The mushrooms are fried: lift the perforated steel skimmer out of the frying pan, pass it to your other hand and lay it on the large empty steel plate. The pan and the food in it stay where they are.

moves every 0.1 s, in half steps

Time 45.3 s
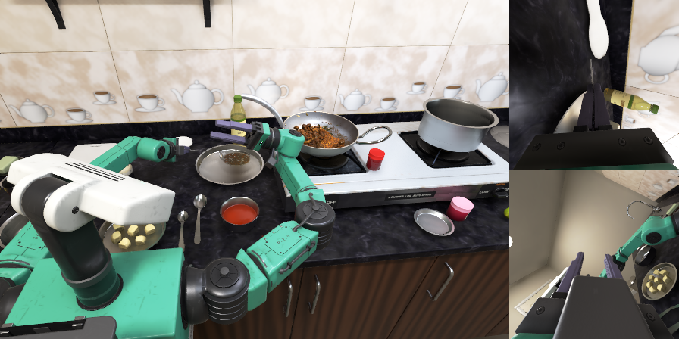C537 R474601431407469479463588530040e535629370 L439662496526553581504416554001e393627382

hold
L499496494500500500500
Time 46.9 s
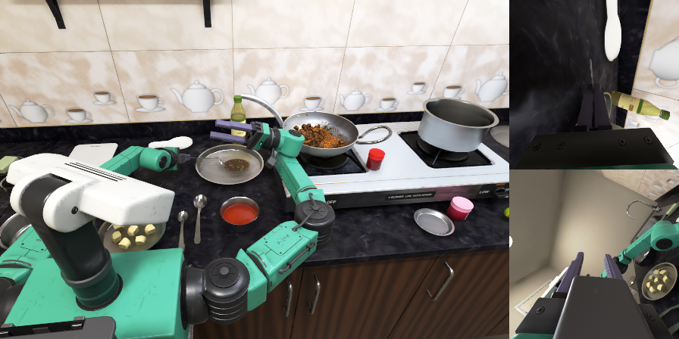C537 R474601431407469479463588530040e535629370 L439671495525553581502416555001e393631382

hold
hold
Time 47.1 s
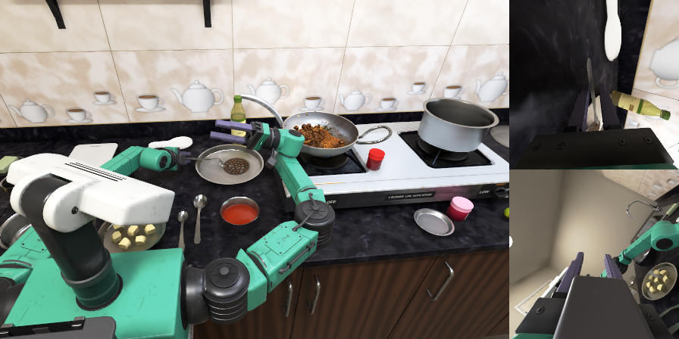C537 R474601431407469479463588530040e535629370 L439671495525553581502416555018e393631382

L497496494
L494488481
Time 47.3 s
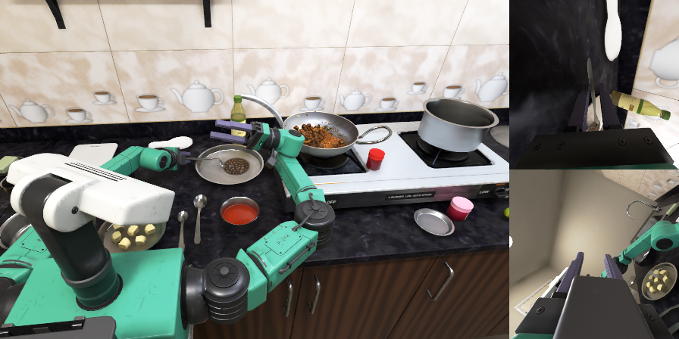C537 R474601431407469479463588530040e535629370 L439671495526553581502416555018e393631382

L491478467500500498506
L487466454
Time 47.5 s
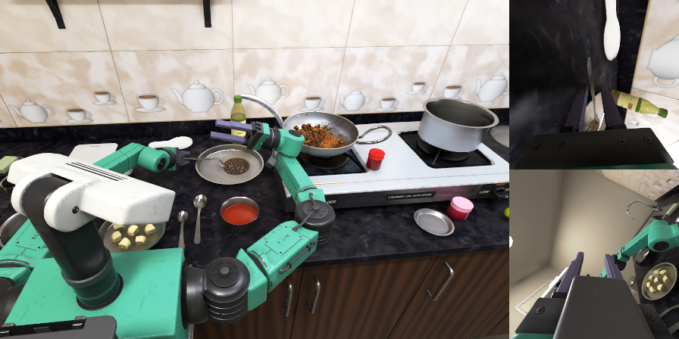C537 R474601431407469478463588530040e535629370 L439669493526553581502416554024e387626382

L483454448500500500518
L485440452
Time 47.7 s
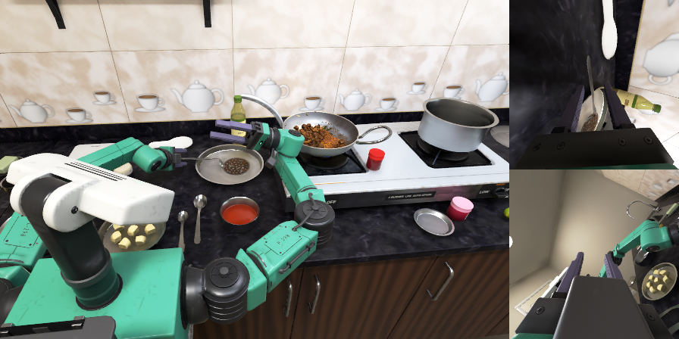C537 R474601431407469478463588530040e535629370 L437664488526552581501416554042e381619381

L488430463498500500508
L491436473
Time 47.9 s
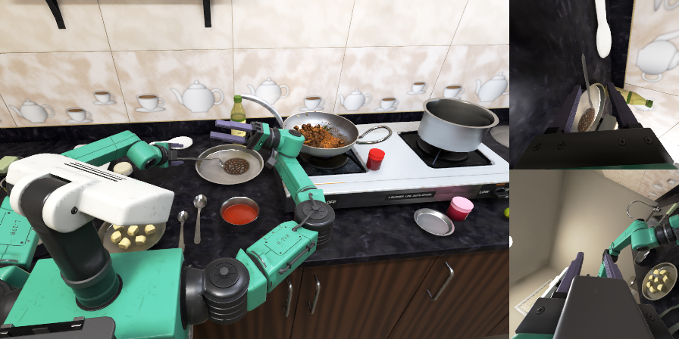C537 R474601431407469478463588530040e535629370 L436657484526553581501416554050e377613379

L494452481
L497472488
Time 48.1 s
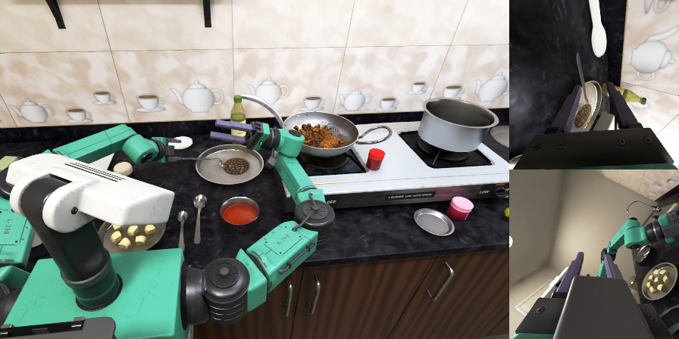C537 R474601431407469478463588530040e535629370 L435652482526553581501416555050e375610377

hold
hold
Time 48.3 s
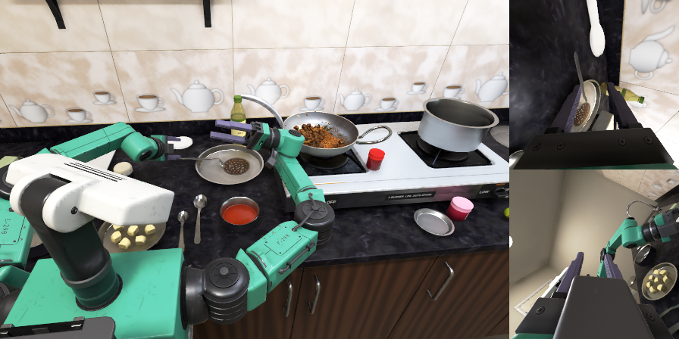C537 R474601431407469478463588530040e535629370 L435651481526553581502416555050e374609377

hold
L498498498
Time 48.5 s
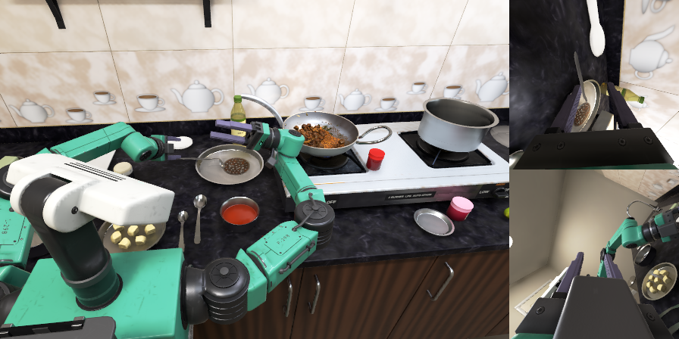C537 R474601431407469478463588530040e535629370 L435651481526553581502416555050e374609377

hold
hold
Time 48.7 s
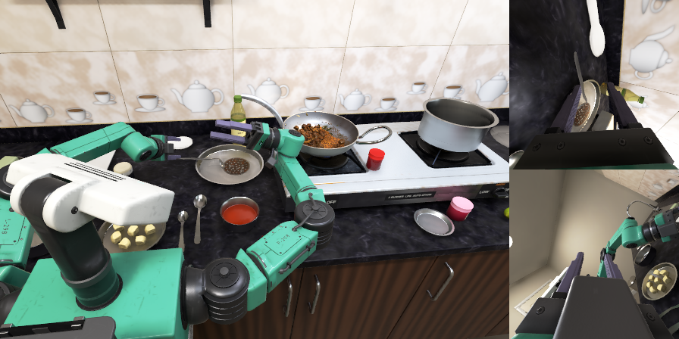C537 R474601431407469478463588530040e535629370 L435651482526553581502416555050e374609377

hold
hold
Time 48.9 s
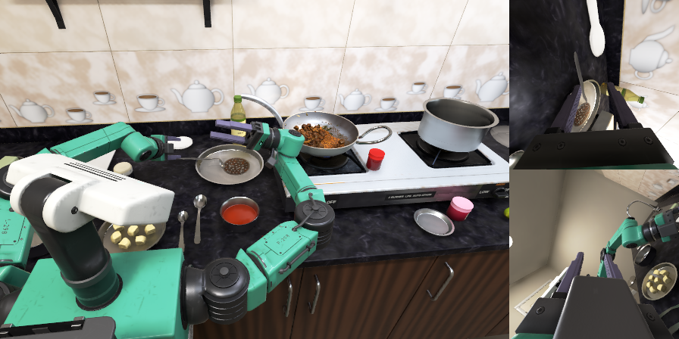C537 R474601431407469478463588530040e535629370 L435651482526553581501416555050e374609377

hold
hold
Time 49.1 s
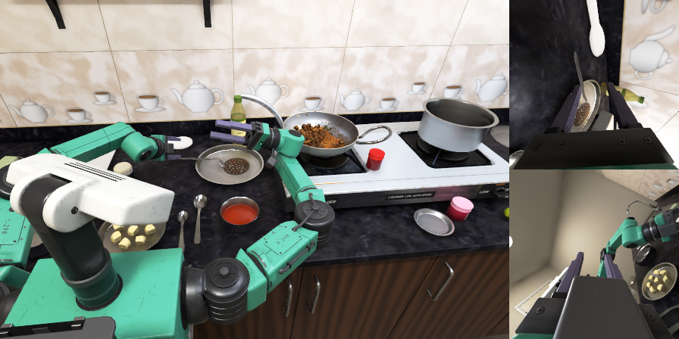C537 R474601431407469479463588530040e535629370 L435651482526553581501416555050e374609377

hold
hold
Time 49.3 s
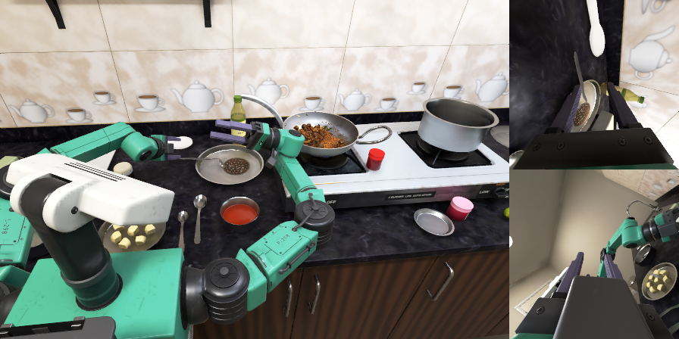C537 R474601431407469479463588530040e535629370 L435651482526553581501416555050e374609377

hold
hold
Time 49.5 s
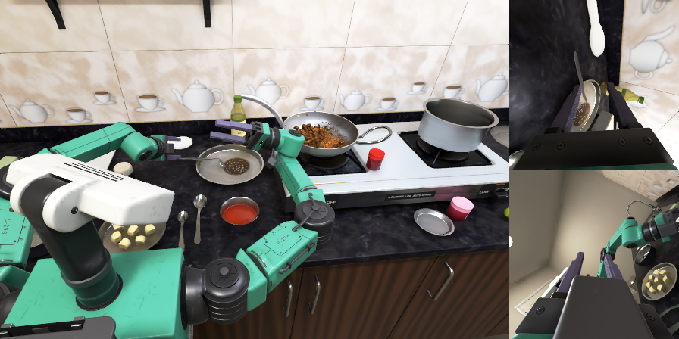C537 R474601431407469479463588530040e535629370 L435651482526553581501416555050e374609377

hold
hold
